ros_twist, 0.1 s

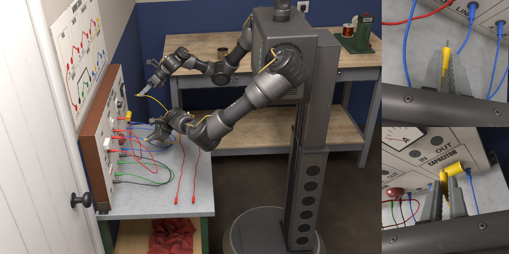R 648 -254 232, 75 19 -64, -4 -94 -33, 10. L 615 -77 84, 70 -24 -67, 0 -94 33, 11. Base. Camera 369 1450 1128, 2 -84 -54, -100 0 -5

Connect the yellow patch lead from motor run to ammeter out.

right_twist: {linear: {x: 0.087, y: 0.006, z: -0.021}, angular: {x: 0.03, y: 0.11, z: 0.13}}
right_gripper: {position: 0.000}
left_twist: {linear: {x: 0.181, y: 0.021, z: -0.033}, angular: {x: -0.04, y: -0.04, z: 0.04}}
left_gripper: {position: 0.001}
cmd_vel: {linear: {x: 0.000, y: 0.000}, angular: {z: 0.00}}
